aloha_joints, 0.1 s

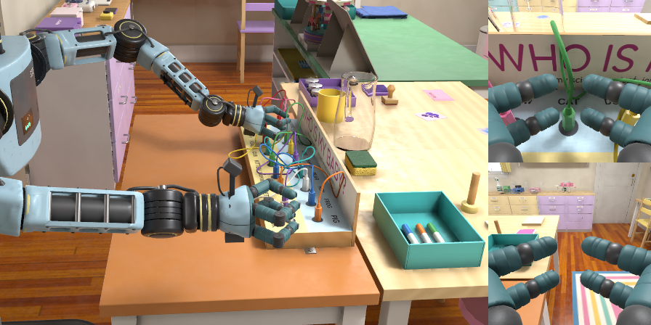R joints 106 84 -118 99 -39 -20 -140, 643 -459 226, 100 0 0, 0 -100 1, 19, tips 19 -18 109, 19 18 109, -19 18 109, -19 -18 109. L joints 96 36 -127 79 -10 -40 -143, 748 242 94, 98 0 -20, 0 -100 0, 20, tips 19 18 109, 19 -18 109, -19 -17 109, -19 18 109. Torso joints 562. Base. Camera 461 -1283 696, 9 90 -42, 100 -9 2
[1.667, 0.630, -2.220, 1.372, -0.168, -0.698, -2.499, 0.18, 0.019, 0.018, 0.109, 0.019, -0.018, 0.109, -0.019, -0.017, 0.109, -0.019, 0.018, 0.109, 1.851, 1.466, -2.063, 1.732, -0.689, -0.342, -2.437, 0.17, 0.019, -0.018, 0.109, 0.019, 0.018, 0.109, -0.019, 0.018, 0.109, -0.019, -0.018, 0.109, 0.562, 0.000, 0.000, 0.000]

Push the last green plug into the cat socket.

[1.723, 0.696, -2.234, 1.509, -0.144, -0.752, -2.541, 0.18, 0.019, 0.019, 0.109, 0.019, -0.017, 0.109, -0.019, -0.017, 0.109, -0.019, 0.019, 0.109, 1.850, 1.466, -2.063, 1.732, -0.688, -0.342, -2.438, 0.17, 0.019, -0.018, 0.110, 0.019, 0.017, 0.109, -0.019, 0.018, 0.109, -0.019, -0.019, 0.109, 0.562, 0.000, 0.000, 0.000]
